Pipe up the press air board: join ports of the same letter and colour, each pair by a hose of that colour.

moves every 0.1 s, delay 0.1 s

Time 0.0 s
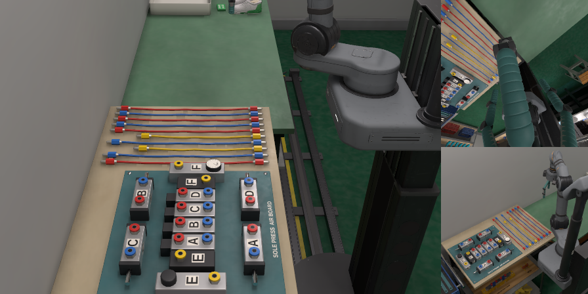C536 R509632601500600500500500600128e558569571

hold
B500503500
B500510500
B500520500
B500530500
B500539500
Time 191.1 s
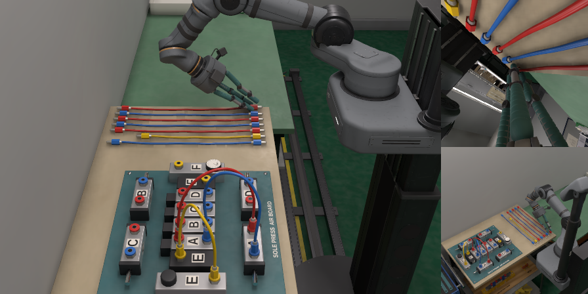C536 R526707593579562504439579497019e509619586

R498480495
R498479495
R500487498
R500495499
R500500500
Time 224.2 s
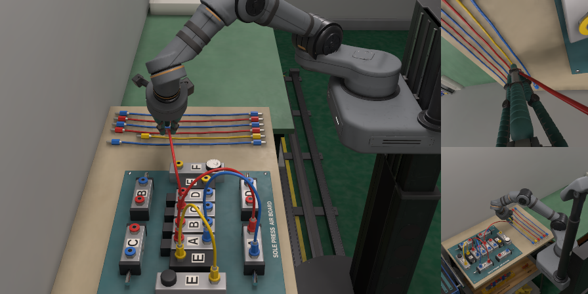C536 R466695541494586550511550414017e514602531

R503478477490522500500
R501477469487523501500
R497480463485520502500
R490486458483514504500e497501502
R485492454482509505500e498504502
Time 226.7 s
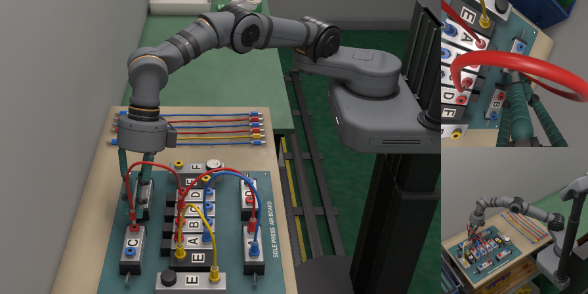C536 R456690454488592462468460414017e510615518

hold
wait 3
R500504500
R499507500499500499500
R499508500
R499508500
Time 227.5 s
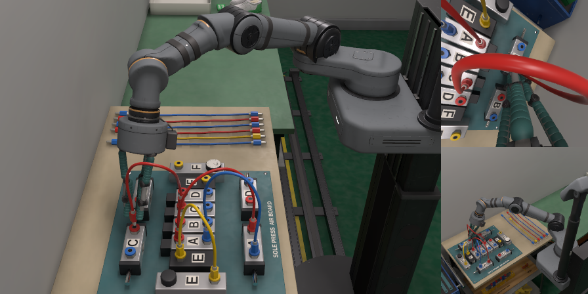C536 R456691454489592461468460414017e510616518

R501509500501500500500
R501510500
R501517501502500498500
R502522501503500497500
R502522501504500497500
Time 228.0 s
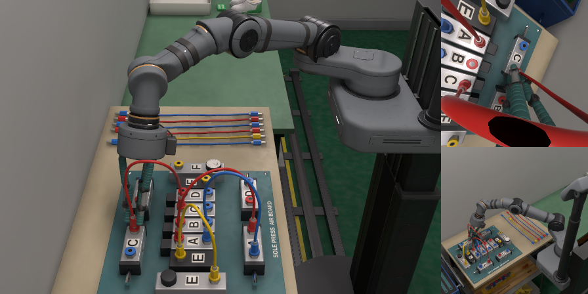C536 R455695454489592461468460414017e508619517

R502521502
R502521502
R502522502504500497500
hold
hold
R502523502505500497500
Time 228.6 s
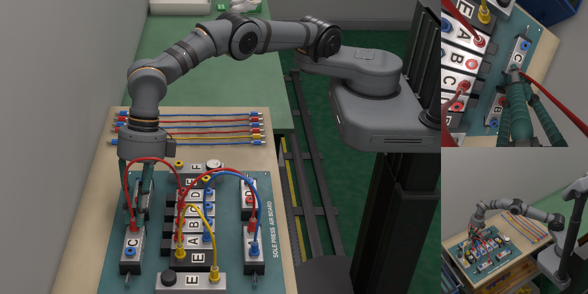C536 R455696454489592461468460414017e508619517

R502521502
R501513501503500498500
R501504500500500500500
R500499499
R500496499499500500500
R500495499
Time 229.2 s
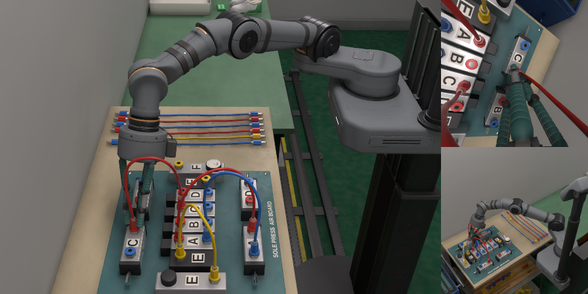C536 R455696454489592461468460414017e509619518

hold
hold
hold
hold
hold
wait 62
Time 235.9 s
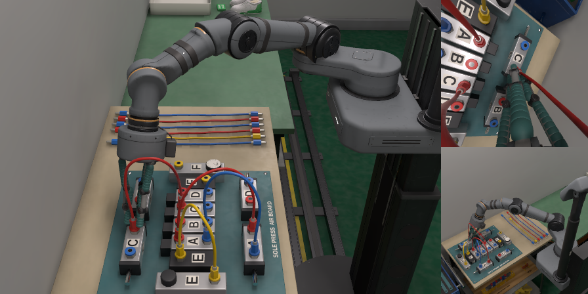C536 R455696454489592461468460414017e509618518

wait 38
R500495499
hold
hold
hold
hold
hold
hold
hold
hold
hold
hold
hold
hold
hold
hold
hold
hold
hold
R500495499499500501514
hold
hold
hold
hold
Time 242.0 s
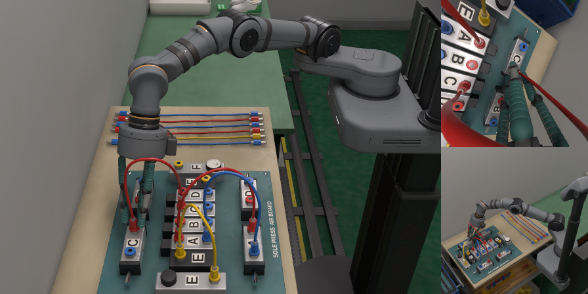C536 R455695453488591461469459414031e509618518

hold
R500497501
R501486502500501500500
R501476507501504500500
R500471518503511499500
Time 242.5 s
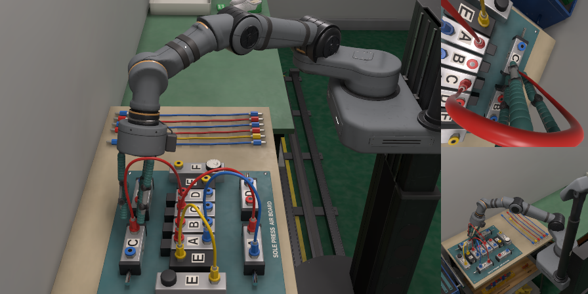C536 R455691454488591461467459415031e510616519

R499471527503518498500e512477514
R499479533503524498500e515480517
R498488537504527498500e513485515
R498491537504527497500
R497491536503528497500
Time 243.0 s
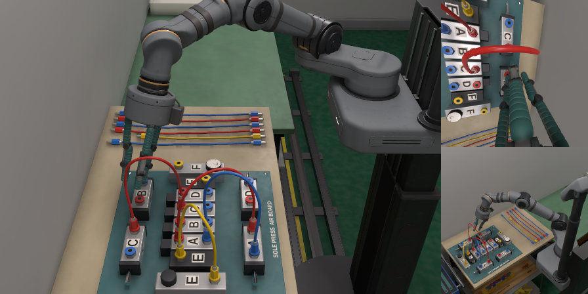C536 R455679473476594475432466436031e518604528

R497491536503528496500
R497490536503528496500
R496491536502528496500
R496491536502528496500
R495491536502528496500
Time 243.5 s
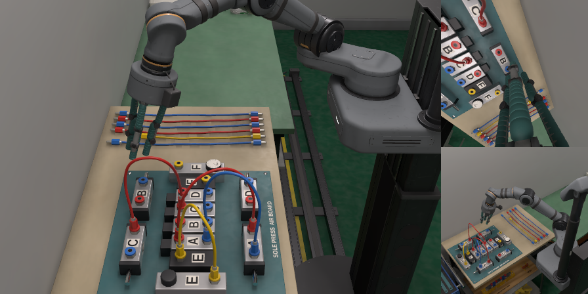C536 R453674490474596490408472474031e520599532

R495491535501528496500
R495491535501528496500
R495491536500528496500
R494491536500528496500e490502508
R494490536500528496497
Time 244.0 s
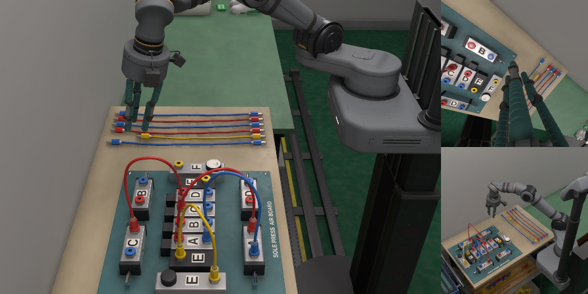C536 R451669510479598504405479525031e517596537

R494491536499528496500
R494491536498528496500
R493493535498528496500
R493495532497527496500
R493499528496527496500
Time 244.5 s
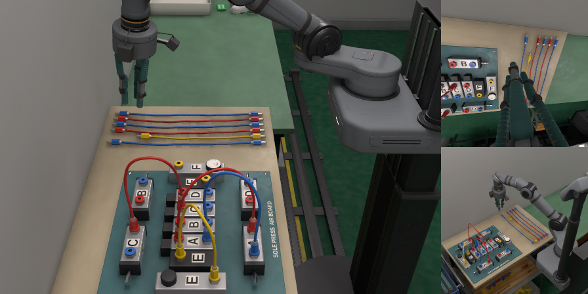C536 R447664531491599508434488574028e509598544

R493502524495527495500
R493505520493526495500
R493509516491526496500
R493513514489525497500
R493514512488525498500e494515528
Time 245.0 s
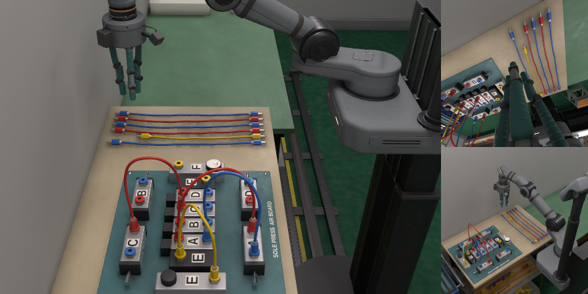C536 R444667540501600497473504596028e502603550

R493514511488525499500
R494515509487525500500
R495515510487525501500
R495515510487525502500
R495515510488525504500
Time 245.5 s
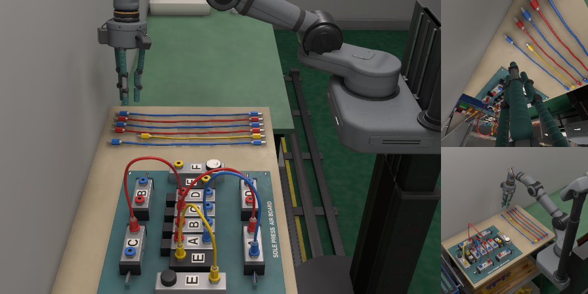C536 R441676546495597475520526595028e502608566

R495515510488525505500e530506531
R496514510488525506500
R497515510488525508500
R497516509489526509500
R497515509491526509500
